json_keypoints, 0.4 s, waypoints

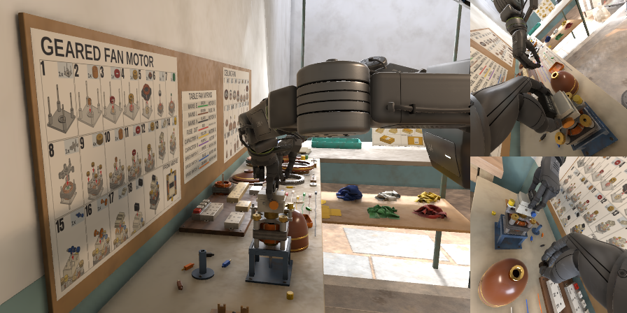R 463 -223 202, 4 4 -100, 71 70 6, 8, tips 13 30 104, 20 51 105, 5 50 105, -9 36 47, -18 35 43. L 477 -34 204, -2 -2 -100, 0 100 -2, 37, tips 12 -14 104, 20 -64 105, 5 -64 105, -9 -36 47, -18 -35 42. Camera 385 840 453, 20 -96 -18, -98 -20 0
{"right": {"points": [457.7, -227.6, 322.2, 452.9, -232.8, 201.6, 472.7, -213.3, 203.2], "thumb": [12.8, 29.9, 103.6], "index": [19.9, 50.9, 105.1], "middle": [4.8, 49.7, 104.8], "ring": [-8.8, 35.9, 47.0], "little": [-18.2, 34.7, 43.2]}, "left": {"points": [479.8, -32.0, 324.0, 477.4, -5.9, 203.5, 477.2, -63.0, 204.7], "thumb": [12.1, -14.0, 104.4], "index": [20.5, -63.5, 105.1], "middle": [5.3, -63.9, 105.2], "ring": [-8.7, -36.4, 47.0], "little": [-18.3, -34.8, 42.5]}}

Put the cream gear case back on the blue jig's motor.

{"right": {"points": [457.7, -227.6, 322.3, 455.7, -230.0, 201.9, 469.9, -216.0, 203.1], "thumb": [12.8, 35.9, 101.6], "index": [19.2, 46.3, 103.8], "middle": [4.8, 46.6, 103.5], "ring": [-8.5, 35.7, 47.4], "little": [-17.8, 34.4, 43.9]}, "left": {"points": [479.8, -31.9, 323.5, 477.3, -3.3, 202.9, 477.1, -65.4, 204.2], "thumb": [12.4, -11.3, 104.5], "index": [20.1, -65.9, 105.0], "middle": [5.3, -66.1, 105.2], "ring": [-8.8, -36.6, 46.9], "little": [-17.9, -34.8, 42.9]}}
